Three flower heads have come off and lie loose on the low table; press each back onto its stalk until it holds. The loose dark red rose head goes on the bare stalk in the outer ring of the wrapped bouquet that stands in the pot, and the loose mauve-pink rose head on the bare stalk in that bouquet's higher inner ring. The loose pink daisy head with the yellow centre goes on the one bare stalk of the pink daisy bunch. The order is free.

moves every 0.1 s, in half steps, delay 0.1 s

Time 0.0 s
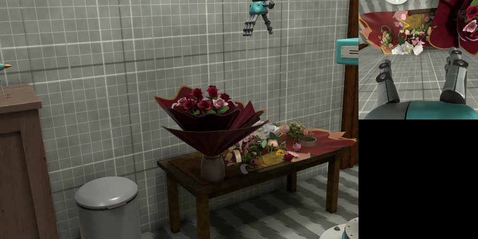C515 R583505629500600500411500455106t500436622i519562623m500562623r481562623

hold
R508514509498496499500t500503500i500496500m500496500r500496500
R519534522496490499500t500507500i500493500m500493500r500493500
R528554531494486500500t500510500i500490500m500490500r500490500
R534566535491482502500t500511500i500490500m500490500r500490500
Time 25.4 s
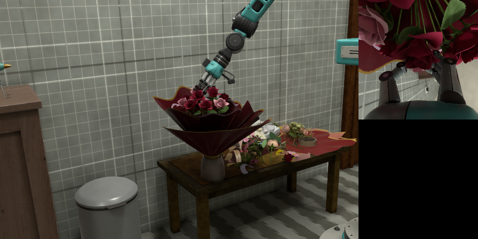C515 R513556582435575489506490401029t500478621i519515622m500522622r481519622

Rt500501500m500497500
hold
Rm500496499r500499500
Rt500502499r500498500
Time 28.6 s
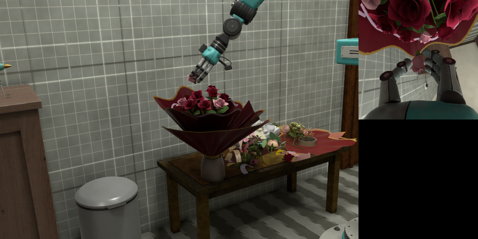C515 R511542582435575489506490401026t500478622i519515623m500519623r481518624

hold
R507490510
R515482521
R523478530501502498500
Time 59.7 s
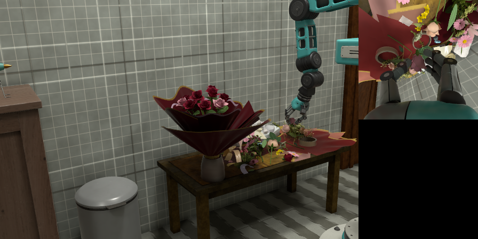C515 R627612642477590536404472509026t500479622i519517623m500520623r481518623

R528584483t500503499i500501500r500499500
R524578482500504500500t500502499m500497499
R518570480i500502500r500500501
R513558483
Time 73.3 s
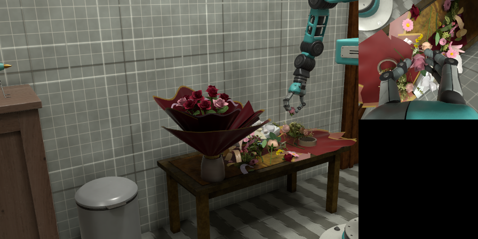C515 R626594648470592476405471505026t500479621i519518622m500521623r481519623

R436406498510476501500
R428410491510472501500
R419416485512470501500
R409420482514468502500
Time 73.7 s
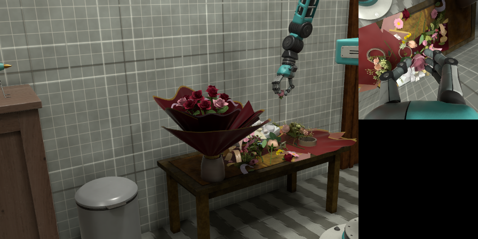C515 R612573647474594479406470485026t500479621i519518622m500521623r481519623

R405426476516466503500
R397430468516466503500
R391436460515466504500
R388442457515466504500
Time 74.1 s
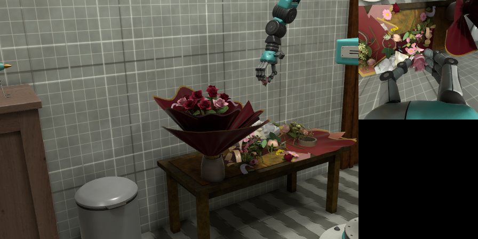C515 R591556641477596484414472458026t500479621i519518622m500521623r481519623

R385448450515466504500
R383452443515466506500
R387458438515468506500
R390466435513470506500
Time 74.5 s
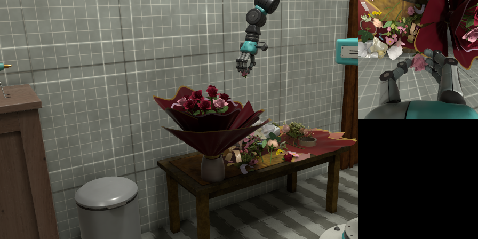C515 R565544630477597489429475434026t500479621i519518622m500520623r481519623

R395472432512472508500
R407480433510476507500
R413486433508480507500
R418492437507482506500
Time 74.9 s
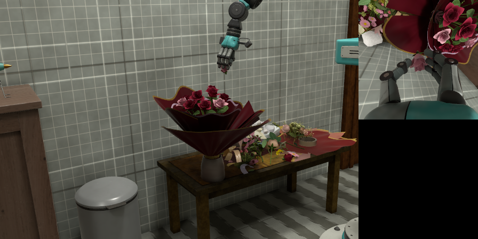C515 R542538615474596493446479418026t500479621i519518622m500520623r481519623

R427498441505486506500
R438506447505488504500
R447508453505490504500
R457512460501494502500
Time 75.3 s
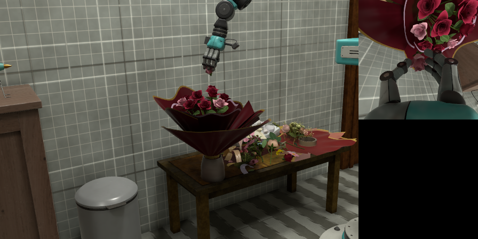C515 R526537602471596494457481412026t500479621i519518622m500520623r481519623

R464516467501496502500
R470518475
R476518481
R485514487
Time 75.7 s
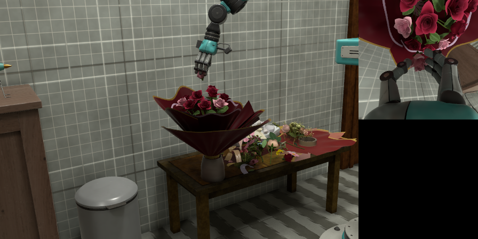C515 R518540594470595494460482410026t500479621i519518622m500520623r481519623

R492508493499498502500
hold
R500500500500500500500
hold
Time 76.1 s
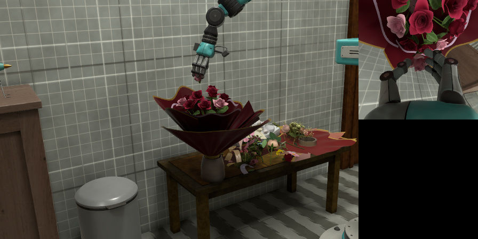C515 R516542592470595494461482410026t500479621i519518622m500520623r481519623

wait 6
R498502493
R496504484
R494508477
R491512472
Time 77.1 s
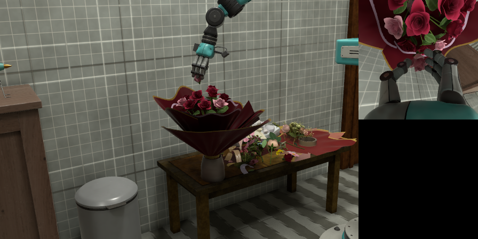C515 R515543590470595494461482410026t500479621i519518622m500520623r481519623

R490516470
R491520472
R494520479
R497518489
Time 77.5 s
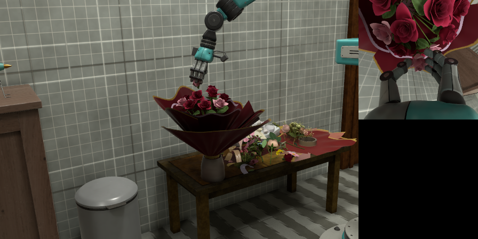C515 R513547584470595494461482410026t500479621i519518622m500520623r481519623

R500514494
R499508496
hold
R500502500
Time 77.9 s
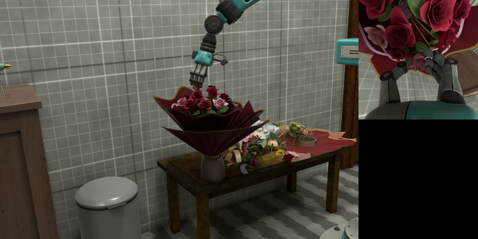C515 R513549582470595494461482410026t500479621i519518622m500520623r481519623

hold
hold
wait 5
R500502500500498500500
R500506500499496502500
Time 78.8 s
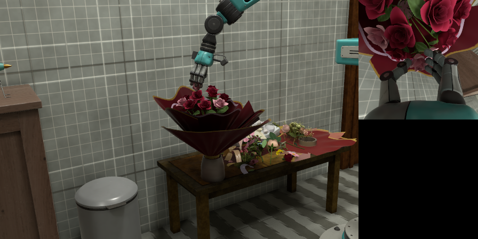C515 R513549583470595494461482410026t500479621i519518622m500520623r481519623

R500510500
R500512500499498502500
R501510498499498502500
R502508501
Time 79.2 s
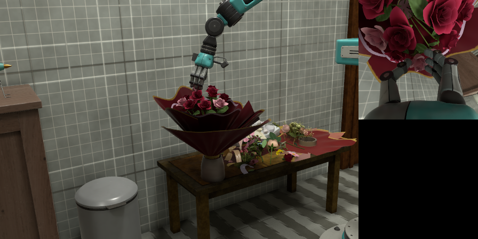C515 R513552582469595493463481409026t500479621i519518622m500520623r481519623

R500506500
R500504500
R500502500
hold
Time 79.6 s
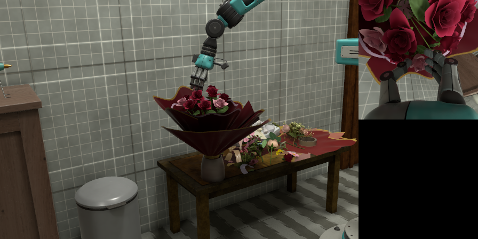C515 R513553582468595492464481409026t500479621i519518622m500520623r481519623

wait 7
R500502500
Rt500505499i500499500m500494499r500497499
R500504500
hold
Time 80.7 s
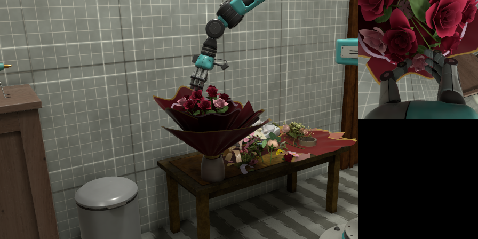C515 R513553582468595492463481409026t500480621i519518622m500520623r481519623

R500504500
hold
R500502500
R500502500
hold
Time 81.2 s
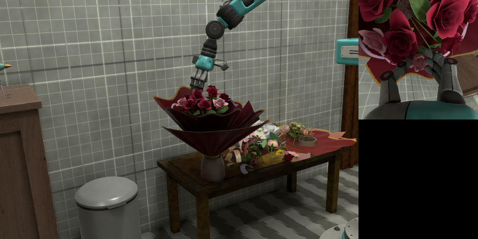C515 R513554582468595492464481409025t500480621i519517622m500520623r481518623

Rt500504499m500495499r500499500
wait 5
Rt500503500
hold
hold
R500502500m500497499
Rt500503499i500501500
Rt500502499r500501500
R500504500t500501500m500498500
hold
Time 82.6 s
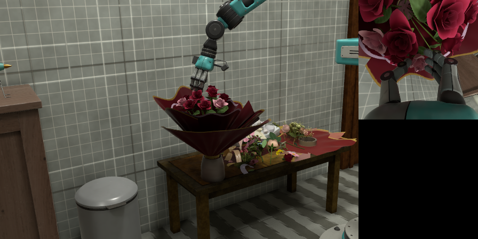C515 R513554582468595493463481409026t500479622i519517622m500520623r481519623

Rt500503499m500496499r500498499
Rt500504499m500495499r500498500
Ri500499500
Rr500498500
hold
Rt500503499
Ri500501500m500497499
hold
Rt500502499m500496499
Rt500503499m500495499
Rt500504499i500499500
Rt500506499m500494499r500497500
R500500500i500498500
Ri500499500
Rt500504499m500496499r500498499
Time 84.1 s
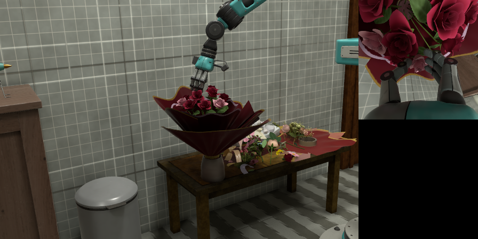C515 R513554582468595492463481409025t500480622i519517622m500520623r481519623

R501500498t500502499i500501500r500499499
Rm500497499
Rt500501500i500502501
Ri500501500
R501500498t500504499m500496499r500499500
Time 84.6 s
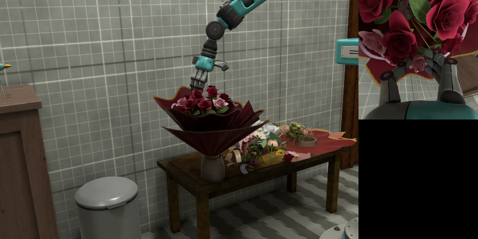C515 R513554582468595492463481409026t500479622i519518623m500520623r481519623

Ri500499500
R500500500
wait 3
Rt500503499i500501500
hold
hold
Rt500504499i500499500r500498500
R500498500t500509497i500497499m500493498r500496499
R499498502t500515495i500494498m500490497r500493498
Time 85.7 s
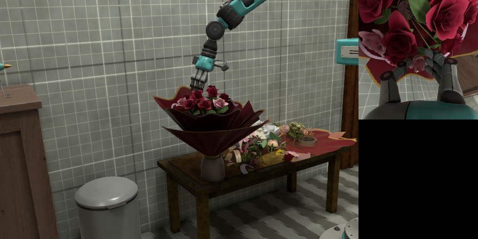C515 R513554582468595492464481409026t500479622i519518623m500520623r481519623

Rt500516494i500494498r500492498
Rm500489497
Rt500514495i500496499m500488497r500491498
hold
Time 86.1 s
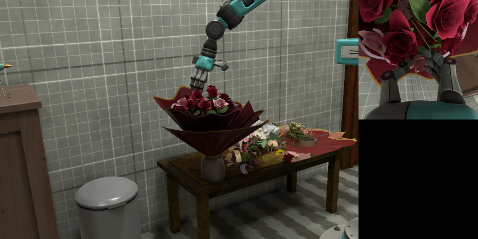C515 R513554582468595492464481409023t500482621i519514622m500520623r481518623

hold
hold
hold
hold
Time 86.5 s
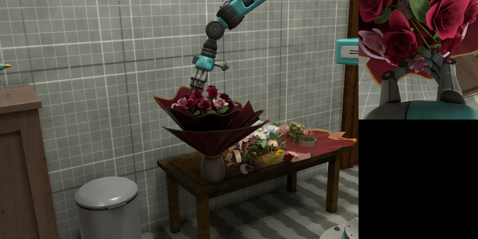C515 R513554582468595492464481409021t500482621i519514622m500518623r481517623

Rt500511496m500490497r500495498
Rm500491497
Rt500510497i500497499
R500500500499498502500t500509497r500496499
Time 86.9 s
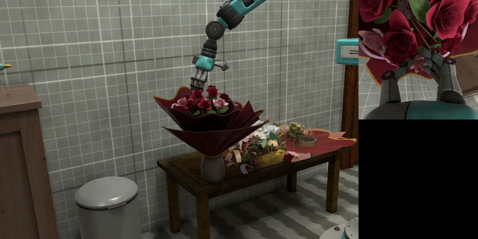C515 R513554582468595492464481409020t500483621i519514622m500518623r481516622

R500500500499496504500m500492498
R501500502497496503500t500510497m500491498
R501500502495496503500
R502500501497496503500
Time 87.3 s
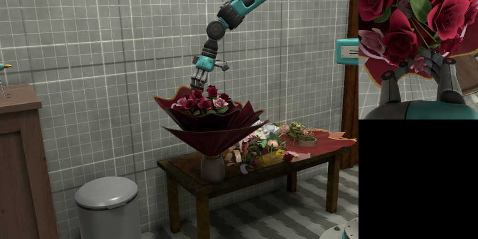C515 R513554582467594491466479408020t500483621i519514622m500518623r481516622

R502502501t500509497m500492498
R500502500t500508497
Rt500507498i500498500m500493498
R500502500t500506498r500497500
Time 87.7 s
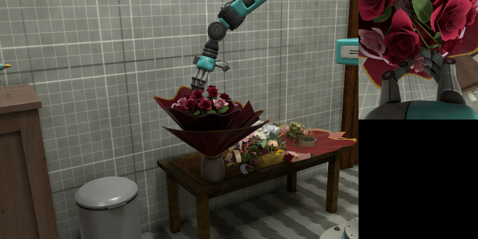C515 R513554583466593489468477408020t500483621i519514622m500518623r481516623

hold
R500502500
R500504500t500505498i500499499m500494498r500498499
Rt500504499m500495499
hold
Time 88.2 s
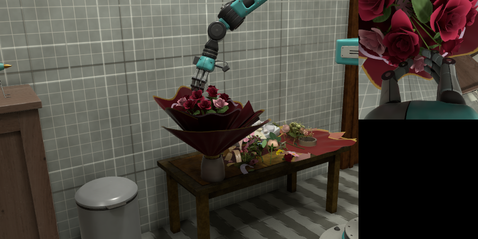C515 R513555583465593489468477408020t500483621i519514622m500518623r481517623

Rt500505499m500494499
Rt500506498i500498500m500493498r500497499
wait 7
R500502500
R500500500
hold
R501500498
hold
R501500498
R501500498
hold
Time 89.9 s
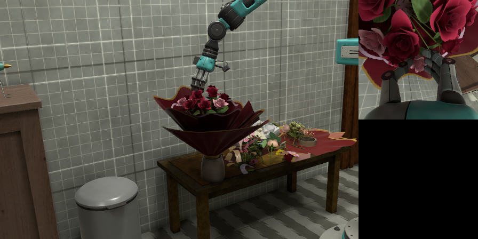C515 R513555582466593489468477408021t500482621i519514622m500518623r481517623

R501500498
hold
hold
hold
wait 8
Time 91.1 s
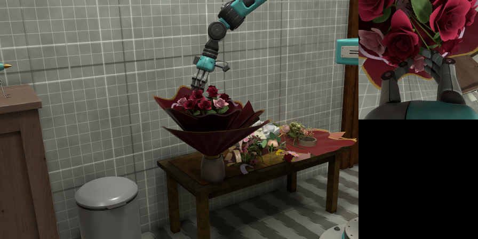C515 R513554582466593489468477408021t500482621i519514622m500518623r481517623

Rt500506499i500497499
R500498500
hold
R500500500
Rt500505498i500499499m500494498r500498500
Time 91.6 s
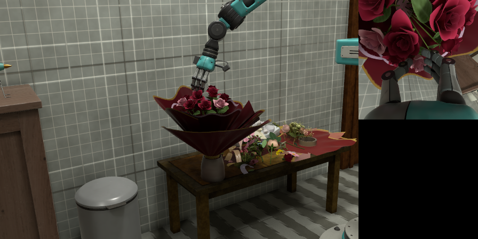C515 R513554582466593489468477408021t500482622i519513622m500518623r481517623

Ri500500499m500495498r500499500
Rt500504499i500501500m500496499
Rm500495499
Rt500506499i500499500m500494499r500498500
Rt500507498
Rt500509497m500492498r500496499
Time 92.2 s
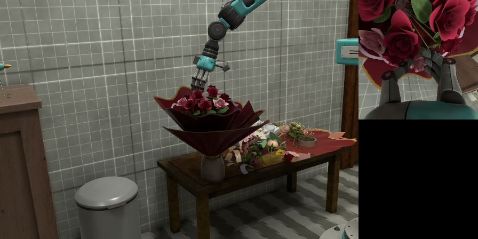C515 R513554582466593489468477408022t500481622i519514622m500518623r481517623

Rt500517493i500494498m500488496r500491497
Rt500525487i500489496m500482493r500486495
R499500502t500526487
Ri500489496m500481493r500485495
R499500502
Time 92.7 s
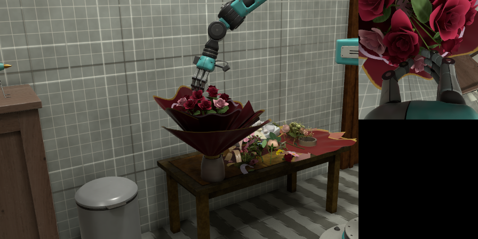C515 R513554582466593489468477408018t500484621i519512621m500517623r481516623

hold
Rr500487495
hold
hold
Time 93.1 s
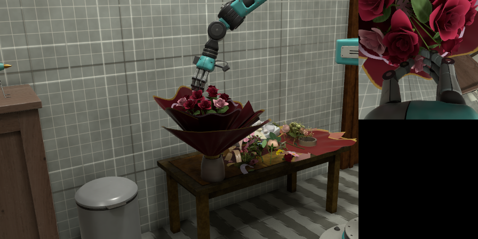C515 R513554582466593489468477408015t500485621i519511621m500516623r481514623

Rt500524488i500488496m500482493
hold
hold
hold
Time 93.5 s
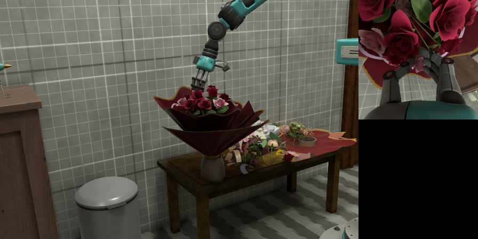C515 R513554582466593489468477408014t500486621i519511622m500515623r481513622

hold
Rt500522489i500489495m500483494r500489496
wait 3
R500502500t500521490i500490496m500485494r500490497
hold
R502502501
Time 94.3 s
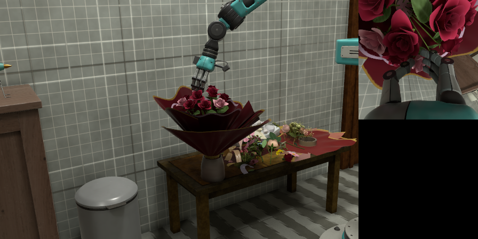C515 R513554582466593489468477408014t500486621i519511622m500515623r481513623

Rt500520490
R500502500
R500504500t500519491i500491496m500486494r500491496
R500504500
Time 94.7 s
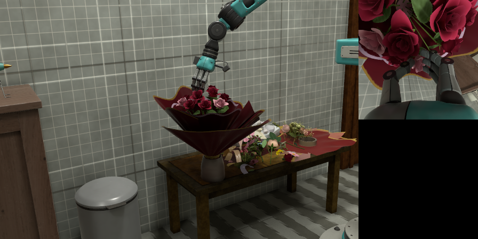C515 R513555582466593489468477408014t500486621i519511622m500515623r481513623

hold
R502506501
hold
hold
Rt500520490m500485494r500490496
hold
hold
hold
Ri500490495
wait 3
R501508498
hold
R502508501
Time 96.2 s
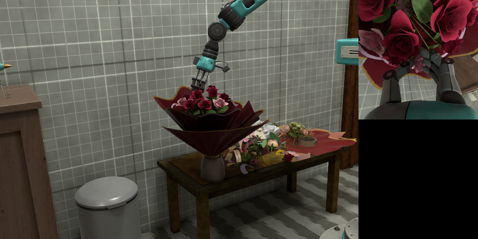C515 R513555583465593489468477408014t500486621i519510621m500515622r481513622

Rt500521490m500484494r500489496
R502510499
R502510499
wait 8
R504512499
hold
R502514499
hold
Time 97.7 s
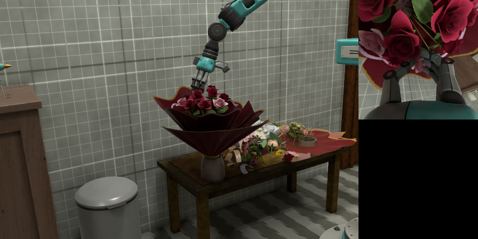C515 R513555583465593489468477408013t500486621i519510621m500515622r481513622

R504514499
R504516499
hold
R504516499t500519491
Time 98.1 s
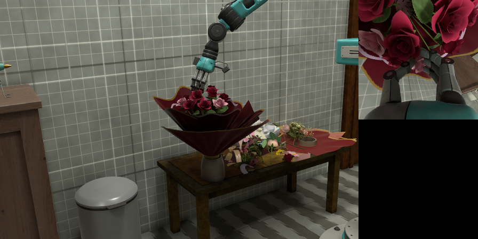C515 R513555583465593489468477408013t500487621i519510621m500515622r481513622

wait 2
R504512499
R504510499
R502508499
R502506499
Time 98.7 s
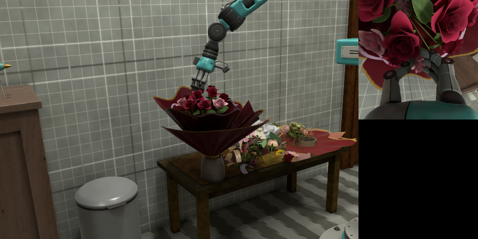C515 R513555583465593489468477408013t500487621i519510620m500515622r481513622

hold
R502504501
R502502501
R502500499
hold
R500500500
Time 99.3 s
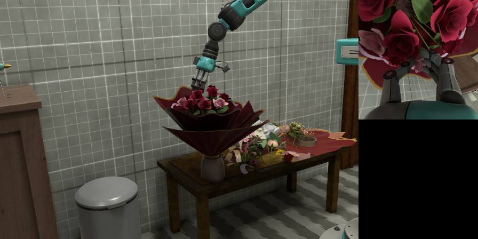C515 R513555583465593489468477408014t500487621i519510621m500515623r481513622

hold
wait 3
Rt500519491i500492497r500491497
hold
hold
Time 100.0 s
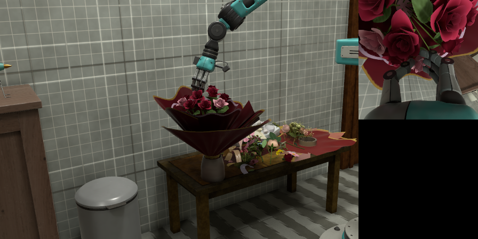C515 R513555583466593489468477408014t500486621i519510621m500515623r481513623

hold
R500500500
hold
R500498500
hold
R500498500
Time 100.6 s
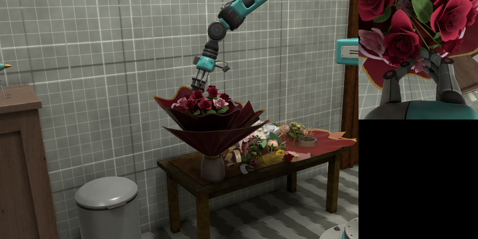C515 R513555583466593489468477408014t500486621i519510621m500515623r481513623

hold
Rt500518492m500484494
hold
hold
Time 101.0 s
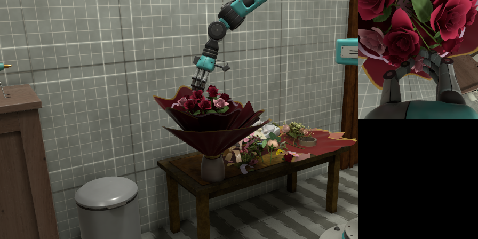C515 R513554583466593489468477408014t500486621i519509621m500515623r481513623

Rt500513495i500495498m500487495r500494498
Rt500511496i500496499m500488496r500495499
Ri500497499
Rr500495498
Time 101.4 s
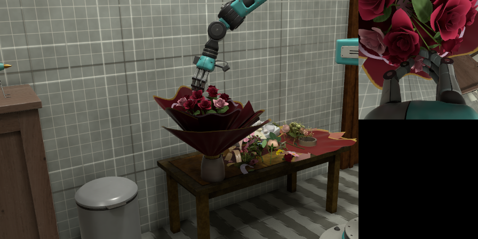C515 R513554583466593489468477408015t500485622i519510621m500515623r481513623

hold
hold
Rt500511495m500489496r500495498
R502500501
Rt500511496i500497499
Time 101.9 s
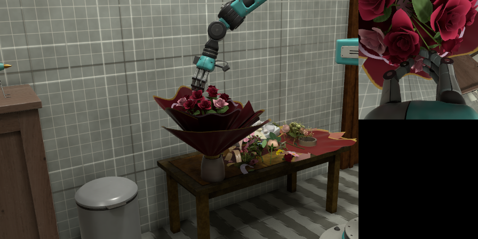C515 R513554583466593489468477408016t500485622i519510621m500515623r481514623

Rt500512495
R500498500t500514495i500496498m500488496r500494498
hold
R500498500
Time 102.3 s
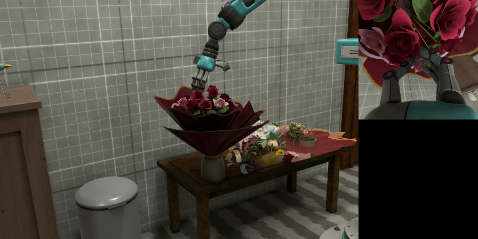C515 R514554583466593489468477408016t500484622i519509621m500515623r481514623

R500498500
hold
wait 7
R500496500t500508497i500498499m500493498r500496499
R499494498t500501500i500499500m500499500r500499500
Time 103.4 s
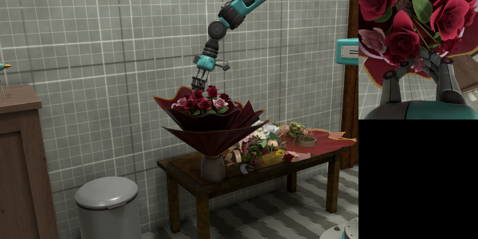C515 R514554583466593489468477408016t500484622i519509621m500515623r481514623

R499490498t500499500i500501500m500501500r500501500
R500488500
R500486500t500500499i500501500m500501500r500501500
R500486500t500500499i500502500r500501500
